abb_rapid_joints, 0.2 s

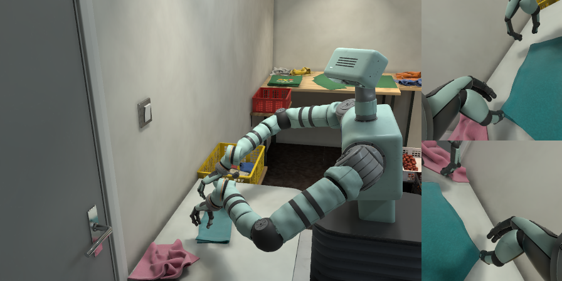R joints 75 43 -82 83 60 -50 67, 604 -96 182, 4 1 -100, 93 37 5, 27, tips 13 21 104, 18 60 105, 3 62 105. L joints 53 40 -53 95 52 -73 67, 565 108 182, 5 -2 -100, -96 28 -5, 29, tips 13 -20 104, 18 -60 105, 3 -63 105. Torso joints 244. Base. Camera 153 1308 997, 28 -89 -36, -96 -28 -3
T_ROB_R: MoveAbsJ [75.0,42.9,-81.8,83.2,59.6,-49.7,67.1], vmax, fine, tool0;
T_ROB_R: g_MoveTo 27.3;
T_ROB_R: Set_thumb [13.1,21.1,103.7];
T_ROB_R: Set_index [18.0,60.0,104.8];
T_ROB_R: Set_middle [3.3,62.0,104.9];
T_ROB_L: MoveAbsJ [52.7,39.8,-52.8,95.1,51.9,-73.3,67.4], vmax, fine, tool0;
T_ROB_L: g_MoveTo 28.6;
T_ROB_L: Set_thumb [13.0,-20.4,104.0];
T_ROB_L: Set_index [17.7,-59.8,104.7];
T_ROB_L: Set_middle [3.4,-63.4,104.9];
Set_torso [243.5];
Set_base [0.0,0.0,0.0];

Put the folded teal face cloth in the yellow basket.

T_ROB_R: MoveAbsJ [75.7,44.4,-82.4,83.2,63.2,-44.9,58.5], vmax, fine, tool0;
T_ROB_R: g_MoveTo 35.7;
T_ROB_R: Set_thumb [12.3,14.9,104.5];
T_ROB_R: Set_index [18.0,63.5,105.5];
T_ROB_R: Set_middle [3.3,63.0,105.5];
T_ROB_L: MoveAbsJ [53.2,42.5,-53.3,95.1,56.3,-66.6,56.7], vmax, fine, tool0;
T_ROB_L: g_MoveTo 35.4;
T_ROB_L: Set_thumb [12.3,-14.9,104.1];
T_ROB_L: Set_index [17.7,-63.0,104.9];
T_ROB_L: Set_middle [3.2,-62.4,104.9];
Set_base [-0.1,0.2,0.0];
